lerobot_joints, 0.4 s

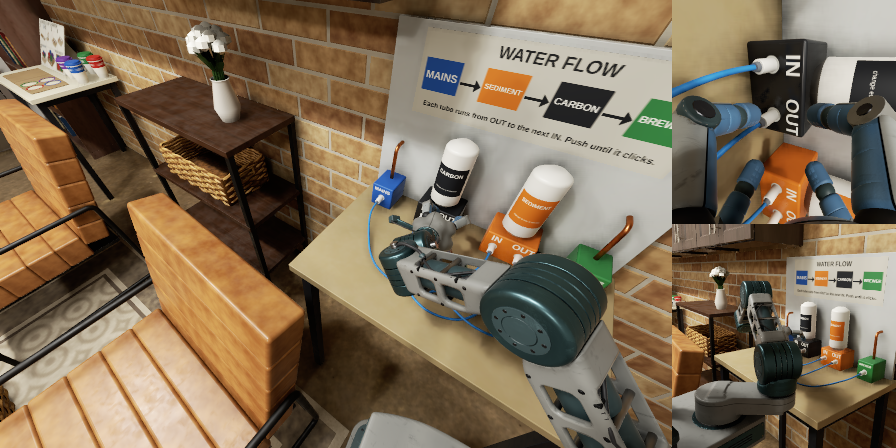R joints 47 -113 43 90 60 10 88, 630 192 90, 87 -13 -47, 22 -75 62, 70, tips 0 -43 158, 43 0 157, 0 45 157, -43 0 158. Torso joints 503. Base. Camera 12 201 656, 62 32 -72, 46 -89 0
{"j1.pos": 47.2, "j2.pos": -112.8, "j3.pos": 43.5, "j4.pos": 90.4, "j5.pos": 59.6, "j6.pos": 9.8, "j7.pos": 88.0, "grip.pos": 43, "thumb_x.pos": 0.0, "thumb_y.pos": -43.3, "thumb_z.pos": 157.6, "index_x.pos": 42.9, "index_y.pos": 0.0, "index_z.pos": 157.3, "middle_x.pos": 0.0, "middle_y.pos": 45.5, "middle_z.pos": 156.7, "ring_x.pos": -43.3, "ring_y.pos": 0.0, "ring_z.pos": 157.6, "t1.pos": 503.0, "forward.pos": 0.0, "left.pos": 0.0, "turn_left.pos": 0.0}

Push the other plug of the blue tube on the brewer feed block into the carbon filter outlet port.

{"j1.pos": 47.0, "j2.pos": -120.0, "j3.pos": 34.2, "j4.pos": 92.4, "j5.pos": 66.5, "j6.pos": 17.6, "j7.pos": 83.6, "grip.pos": 42, "thumb_x.pos": 0.0, "thumb_y.pos": -43.1, "thumb_z.pos": 157.8, "index_x.pos": 42.6, "index_y.pos": 0.0, "index_z.pos": 157.2, "middle_x.pos": 0.0, "middle_y.pos": 43.9, "middle_z.pos": 156.8, "ring_x.pos": -43.0, "ring_y.pos": 0.0, "ring_z.pos": 157.7, "t1.pos": 502.7, "forward.pos": 0.0, "left.pos": 0.0, "turn_left.pos": 0.0}
